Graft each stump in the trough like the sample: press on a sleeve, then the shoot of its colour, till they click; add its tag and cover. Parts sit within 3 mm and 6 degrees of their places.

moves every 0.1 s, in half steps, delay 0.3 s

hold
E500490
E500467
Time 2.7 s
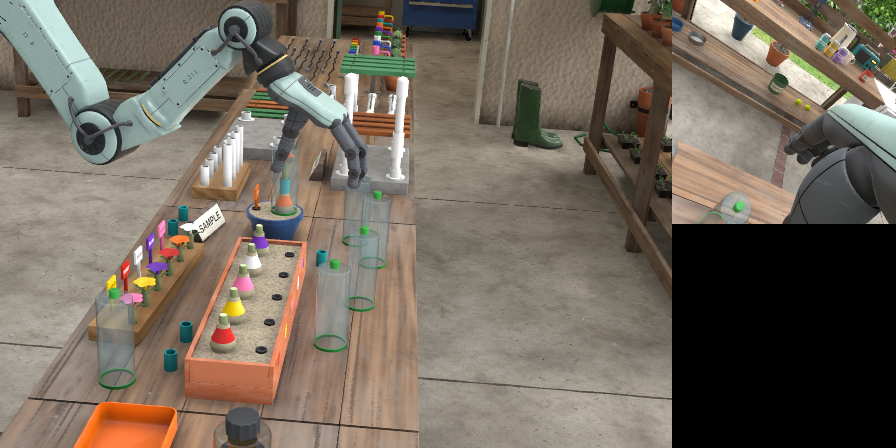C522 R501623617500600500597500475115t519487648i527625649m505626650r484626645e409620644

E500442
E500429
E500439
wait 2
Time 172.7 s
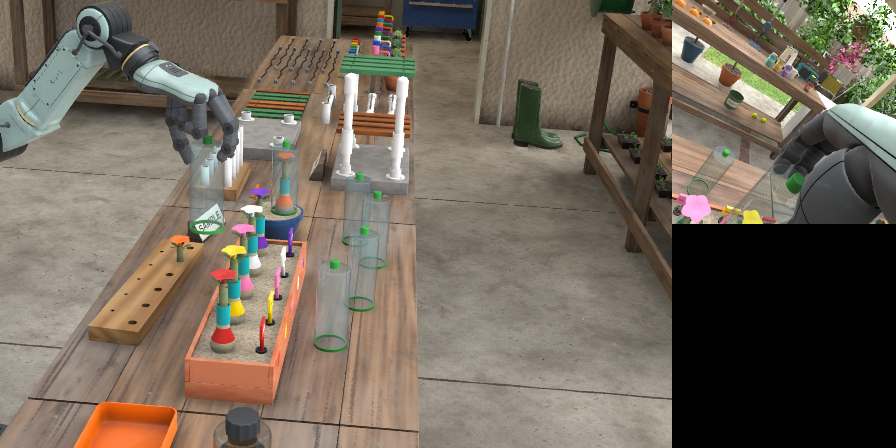C522 R458617620524597490590474464051t519520649i531591650m508591650r487551568e354628657

R523524512500496498500
R507520503
R500508500
hold
hold
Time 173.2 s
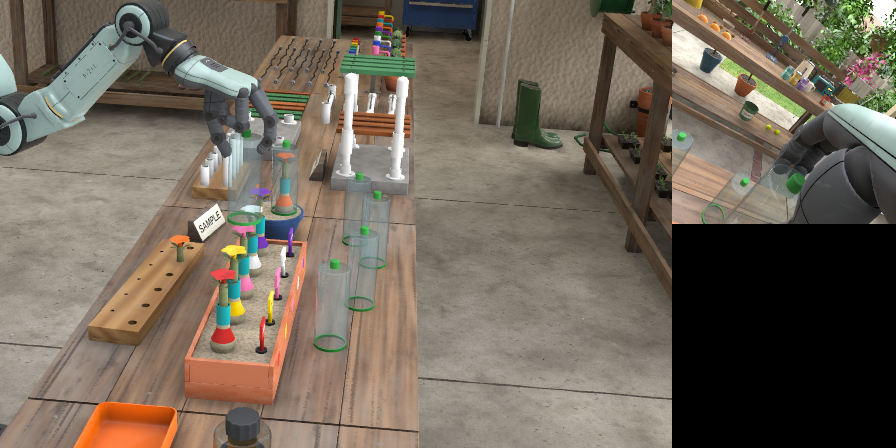C522 R471618628524597492592475471051t519520649i531591650m508591650r487551568e363623659

R498522498502500500500
R498544498506500499500
R498562498
R500570498
R500576500
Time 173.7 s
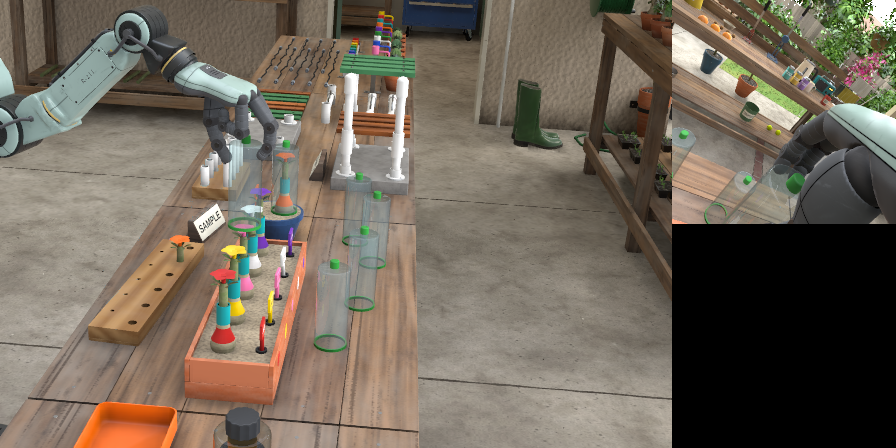C522 R470620628525597493592474471051t519521649i531591650m508591650r487551568e362624659

R500574502
R500576502
R498574500
R498564500
R498552500
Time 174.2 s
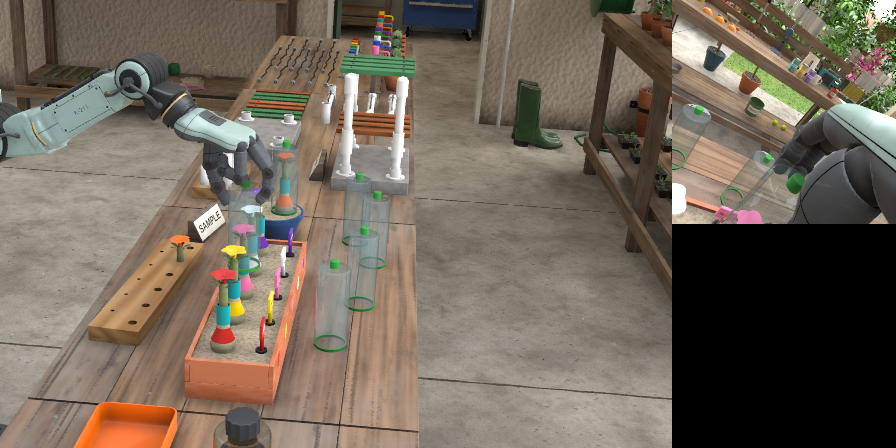C522 R470642627525597495592475470051t519521649i531591650m508591650r487551568e354629661

R500528500
hold
hold
Rt500509499i499495499m501496499
Rt500503500i500498500m500499500
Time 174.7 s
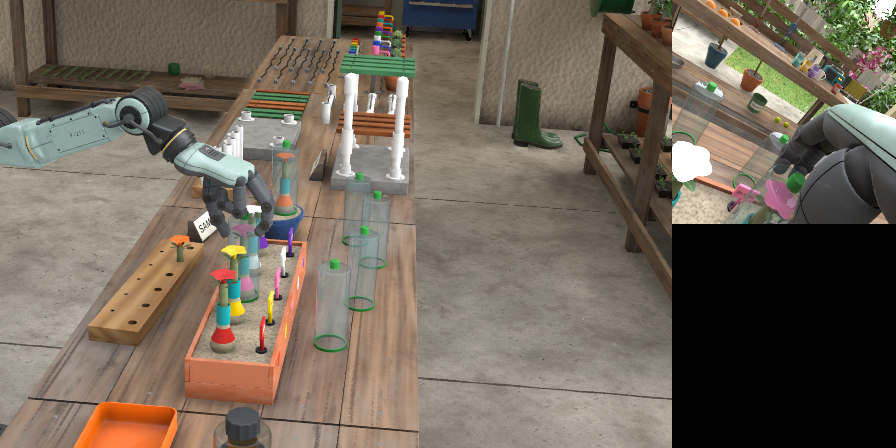C522 R470655627525597495592474470051t519521648i531591650m508591650r487551568e349632663

Rt500499500i500501500m499500500
Rm500501500
Rt500499500i500501500m500501500
Rt500499500i500501500m500501500
Rt500497500i500503500m500503500
Rt500494500i500506500m500506500r500499503
Ri500505500r500498507
Rt500497500i500502500r500497508
R500496500r500499507
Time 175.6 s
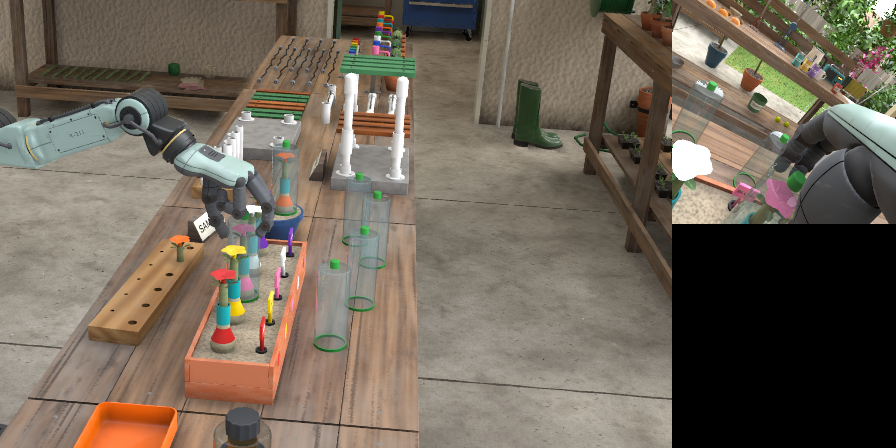C522 R470655627525597495592474470057t519518649i531594650m508594650r487551568e349632663

R500478502t501500500r500500505
R504460509500498500500r500500503
R509452533500496500500r500500502
R516454560500492500500
R523464585498490500500
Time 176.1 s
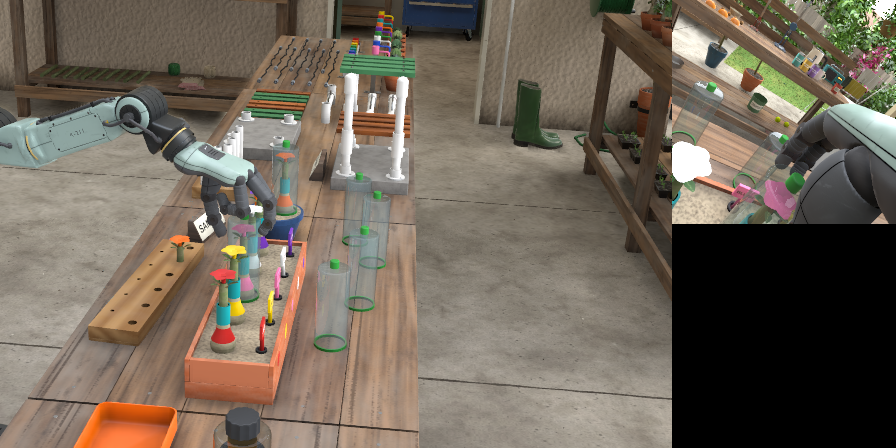C522 R470653628525597495592474470066t519513649i531599650m508599650r487549578e349631663

R528480600498488502500t500499500i499502500m500501500
R530490606500486500500
R531494604500486500500i500501500
R537496603500486500500
R543496602500486500500
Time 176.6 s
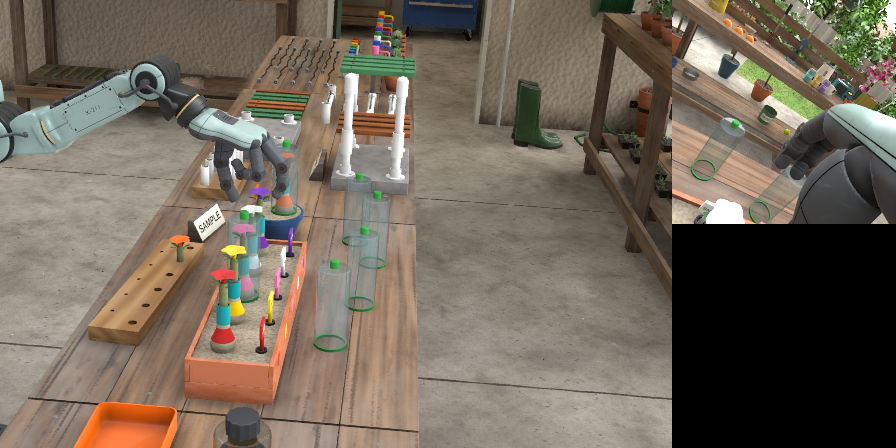C522 R474643643526597496594474477066t520513649i531599650m508599650r487549580e354630668

R548498598500486500500
R554496597500486498500
R559496592500486498500
R562498587500486498500
R566502587500488498500
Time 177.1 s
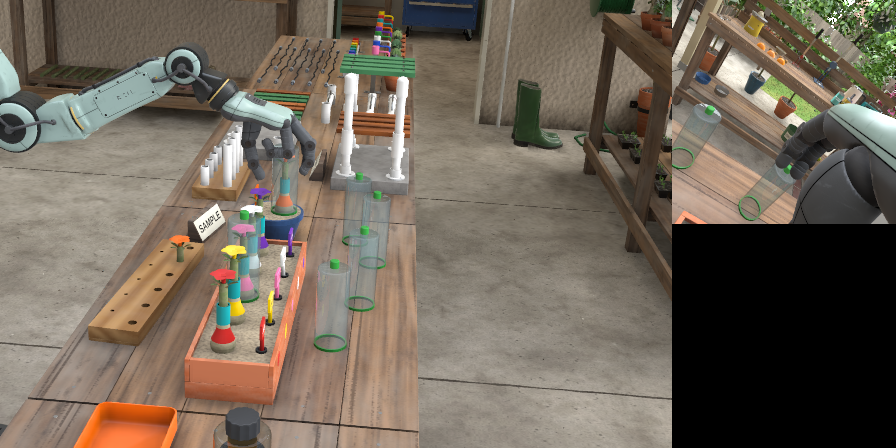C522 R486642674525597499596475491068t519512649i531600650m508600650r487549580e362626676

R568508584500488498500
R564524575502488498500
R553540563502490498500
R532548538502494498500
R516546517500496498500
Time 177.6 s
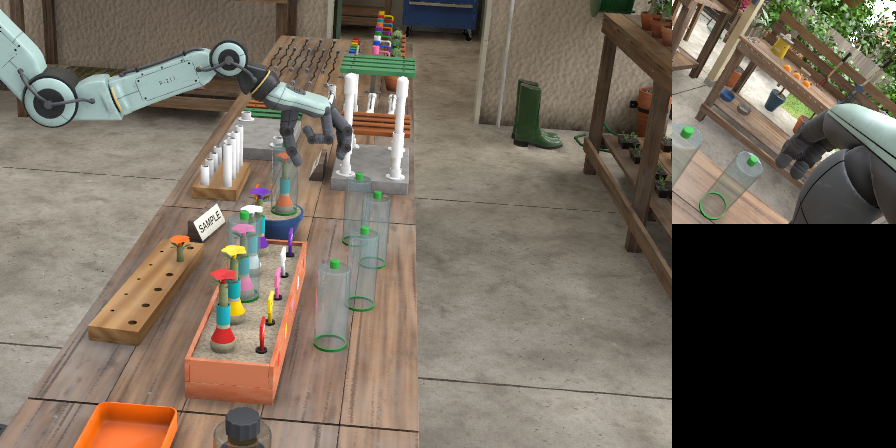C522 R503642699526597501597474503068t519512649i531600650m508600650r487549580e376615685

R505530503
hold
R500500498502500500500
hold
R500500498
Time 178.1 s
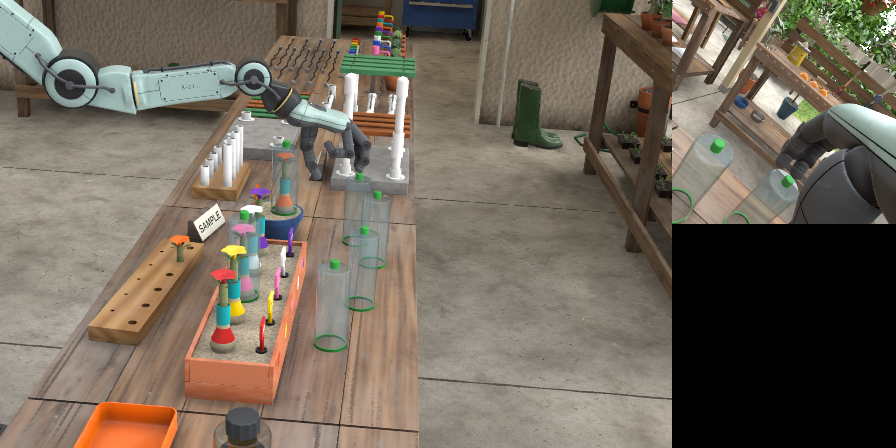C522 R511653710526597502596474509068t519512649i531600650m508600650r487549580e383608689

B501500500
B509500500
B522500500
B535500500
B541500500
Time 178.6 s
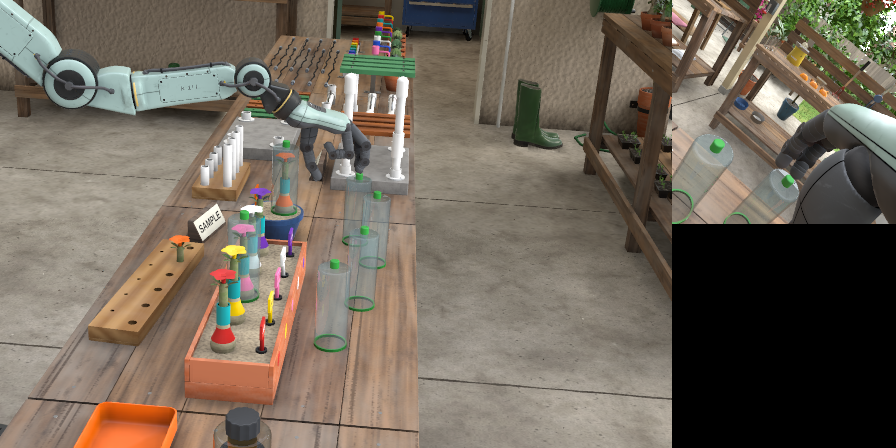C522 R511653709526597503596474508068t519512649i531600650m508600650r487549580e383608688

B540500500
B532500500
B517500500
hold
hold
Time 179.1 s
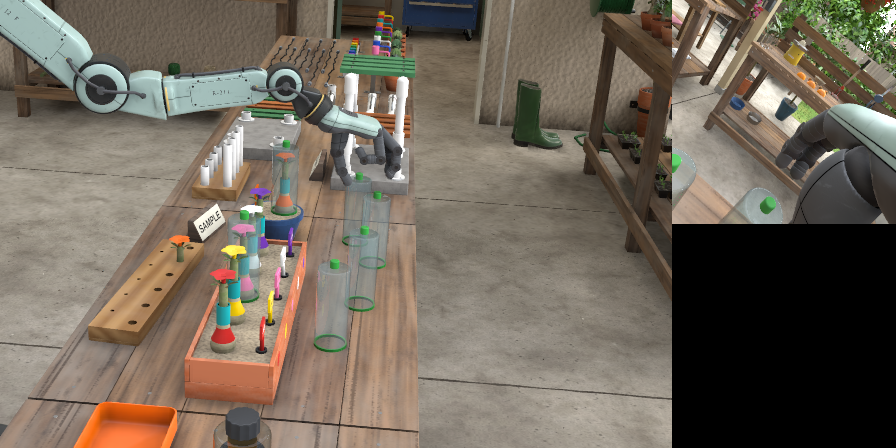C522 R530654704526597503596474508068t519512649i531600650m508600650r487549580e400608684

hold
hold
hold
hold
hold
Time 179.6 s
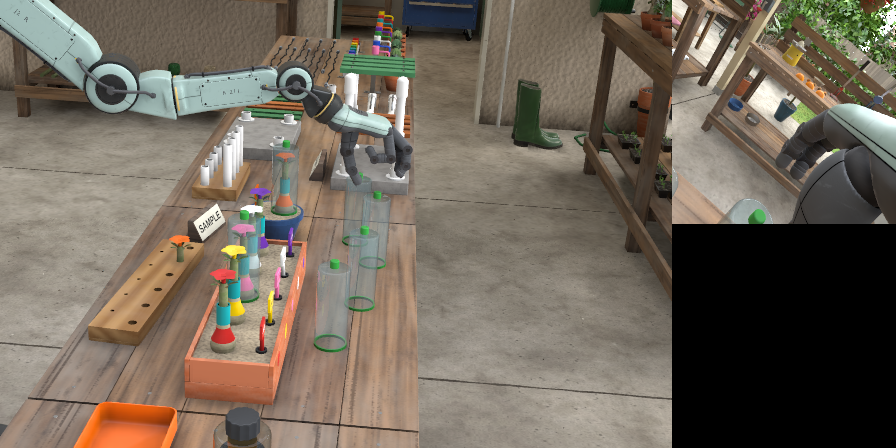C522 R532652704526596503596474508068t519512649i531600650m508600650r487549580e404608683

hold
hold
R502504500
R500520500500498500500
R498538502500496500500
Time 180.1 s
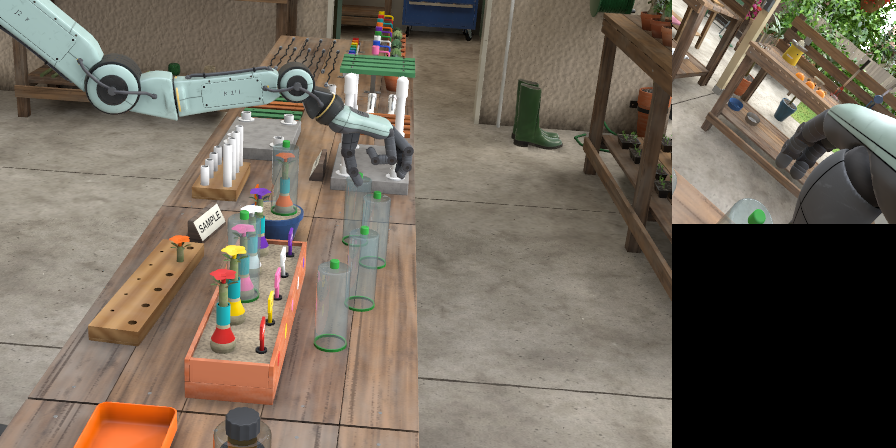C522 R532653704526596503596474508068t519512649i531600650m508600650r487549580e404608683

R498550502500496500500
R500554500
R500552500
R500546500t500502500i500498500m500498500
R498528500t500505500i500495500m500495500
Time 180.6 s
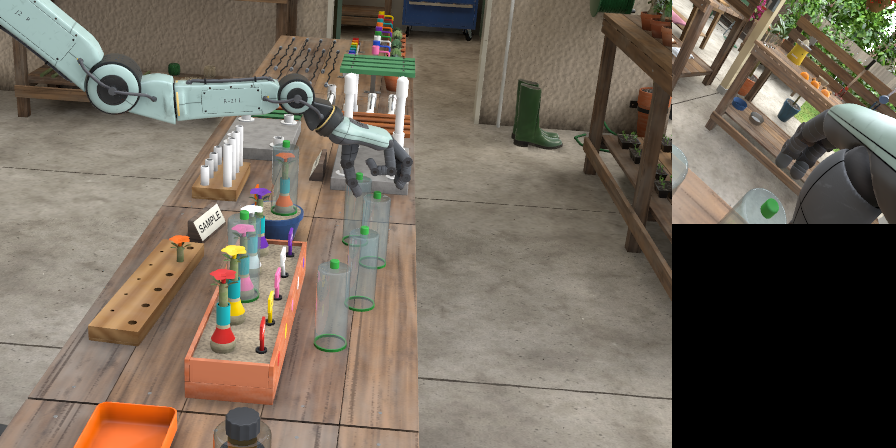C522 R533660704526597503596474511068t519512649i531600650m508600650r487549580e404608683

R498512498t500505500i500495500
Rt500505500i500495500m500495500
Rt500504500i500495500m500495500
R500500500t500504500i500495500m500495500
Rt500499500i500495500m501500500
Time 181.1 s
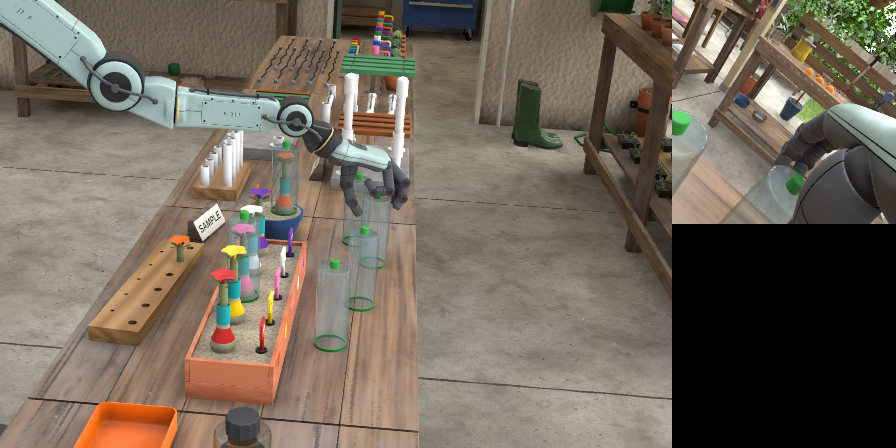C522 R533670704526597503596474511060t520516649i531596650m508596650r487549580e405607683

Rt500503500i500499500m500499500
Rt500508499i499499500m500497499r500500497
R500498500t501513498i499497499m500495498r500500496
R500480500t501512499
R498458500t501512499i500493499m500493499r500500497
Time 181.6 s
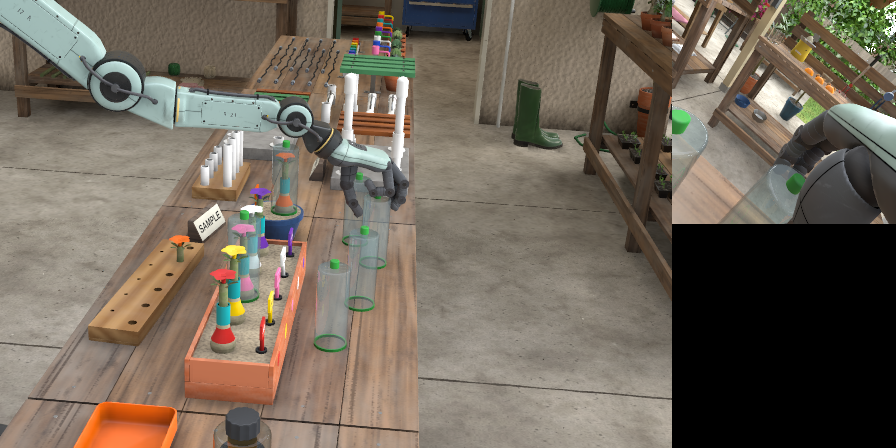C522 R533670704526597503596474511055t519517649i531591650m508592650r487549580e405607683

R493430497r500500497
R486410493r500500497
R477406488i499495500m500495499r500501497
R468410484500502502500r500501497
R457414478
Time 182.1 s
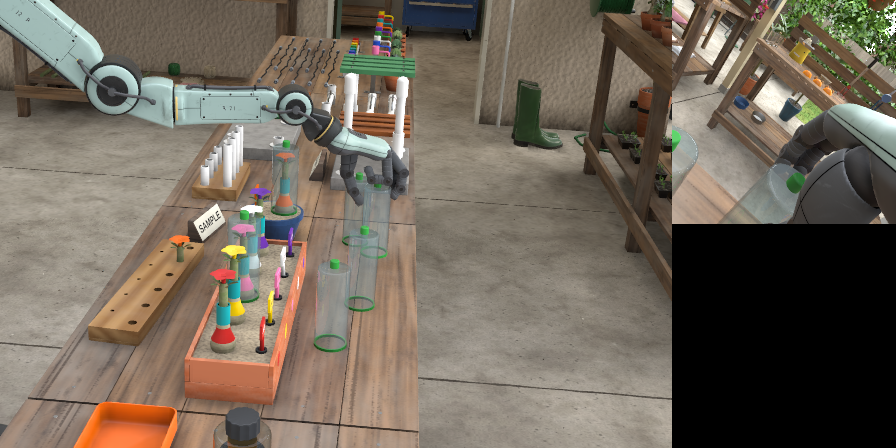C522 R532662704526597503596474511052t520520649i531590650m508591650r487549574e403609682

R446420474500504500500r500501497
R434430468498504500500
R428438466498504502500
R423446462500506502500r500501499
R418454459500506502500
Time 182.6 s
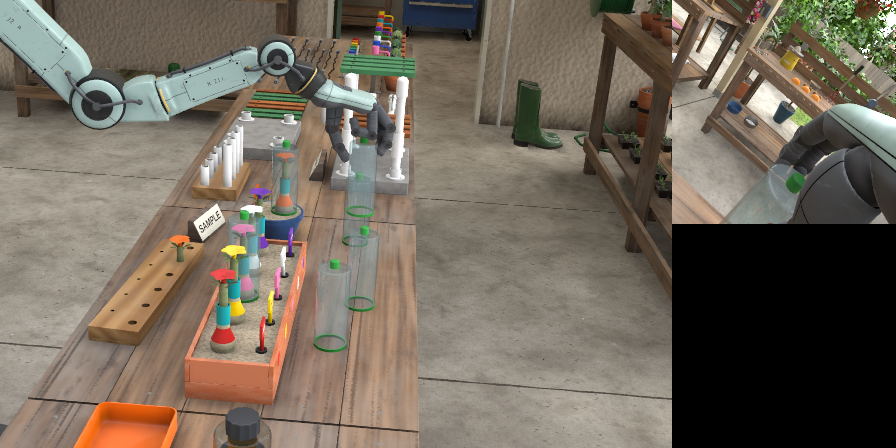C522 R523639699526596503596474509052t520520649i531590650m508590650r487550570e396616680

R416460458500506502500
R416460460500506502500
R416462458498506502500
R414468458498504502500
R419480461500504502500
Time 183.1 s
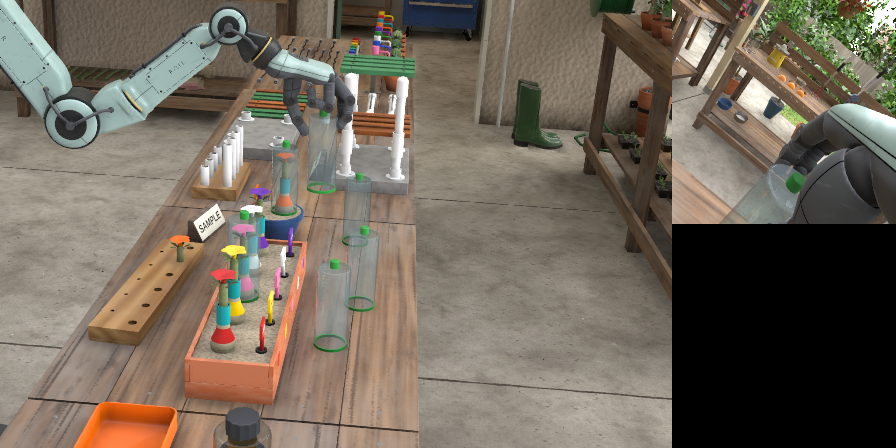C522 R500623688527596502596473504052t520520649i531590650m508590650r487551568e385625676

R427492464501506504500
R448508474
R473520485498502502500
R489518494
hold
